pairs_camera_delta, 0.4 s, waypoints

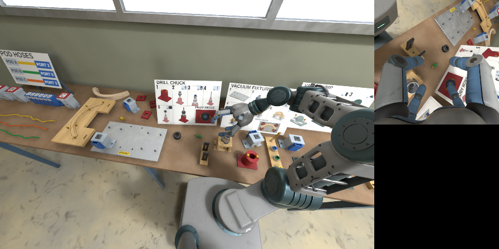R 170 0 625, -61 39 69, 9 -83 55, 87, tips 0 -53 158, 52 0 157, 0 53 158, -52 0 157. Base. Head 9 54. Camera 1548, 0 -59 -81

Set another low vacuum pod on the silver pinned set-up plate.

position x=+57 y=-21 z=+9 rotation rx=-0.6 ry=+14.3 rz=+19.8 grip=+4 thumb thumb_x=+0 thumb_y=-2 thumb_z=+0 index index_x=+3 index_y=+0 index_z=+0 middle middle_x=+0 middle_y=+2 middle_z=+0 ring ring_x=-3 ring_y=+0 ring_z=+1 | base forward=+0 left=+0 turn_left=+0.0 | head pan=+0.3 tilt=+0.0
